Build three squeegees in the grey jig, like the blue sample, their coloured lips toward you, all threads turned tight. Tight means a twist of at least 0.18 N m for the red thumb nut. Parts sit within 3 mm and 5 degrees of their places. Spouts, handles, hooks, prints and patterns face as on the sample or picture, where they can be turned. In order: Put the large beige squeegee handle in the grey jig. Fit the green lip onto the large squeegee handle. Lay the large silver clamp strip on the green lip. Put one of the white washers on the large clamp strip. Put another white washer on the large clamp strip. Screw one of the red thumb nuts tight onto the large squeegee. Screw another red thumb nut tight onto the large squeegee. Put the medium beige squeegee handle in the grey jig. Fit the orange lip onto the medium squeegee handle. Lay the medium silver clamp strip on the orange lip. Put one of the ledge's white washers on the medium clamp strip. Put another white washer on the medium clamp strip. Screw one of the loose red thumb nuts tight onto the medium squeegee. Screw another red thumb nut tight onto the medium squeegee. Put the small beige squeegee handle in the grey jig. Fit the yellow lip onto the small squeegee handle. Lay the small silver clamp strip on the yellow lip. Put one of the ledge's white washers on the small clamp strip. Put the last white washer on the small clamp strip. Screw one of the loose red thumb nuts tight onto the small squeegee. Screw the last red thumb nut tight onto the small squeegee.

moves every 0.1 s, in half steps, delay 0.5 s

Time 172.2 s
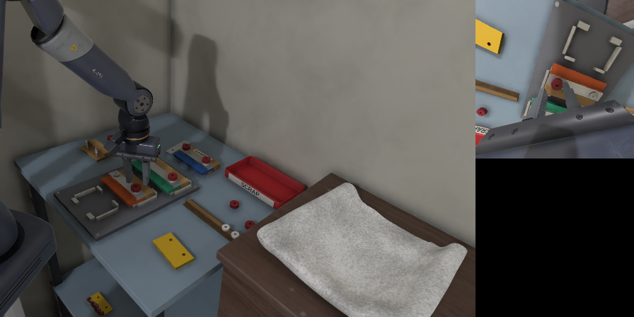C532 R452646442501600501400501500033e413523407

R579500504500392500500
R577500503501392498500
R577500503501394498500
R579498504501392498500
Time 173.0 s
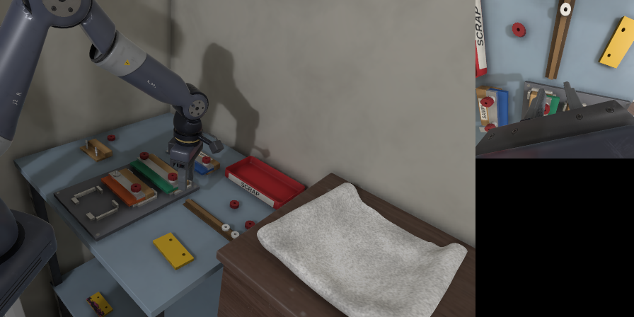C532 R485646444500600501495501400038e432533410

R562534503500410500500
R542526502500438500500
R523510500501468498500
R508500499501486498500
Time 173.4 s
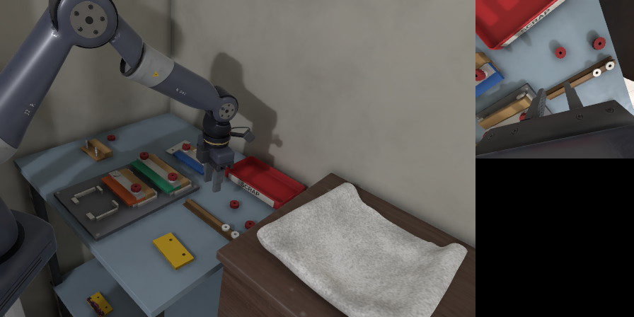C532 R502647445500600500568500427038e442542412

hold
hold
hold
hold
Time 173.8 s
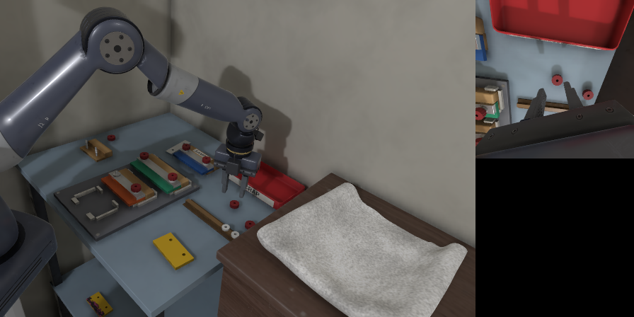C532 R514652446500600500597501474038e449550413

R497498500
hold
R497498500
hold
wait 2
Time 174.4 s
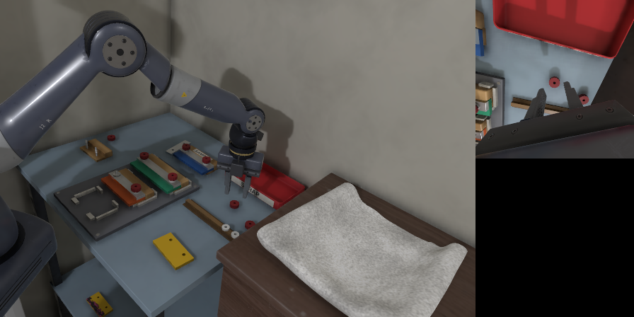C532 R515652446500600501597500478038e449550413

R498502499
R498508499
R498520499
R500532500
R500538500
R498536499
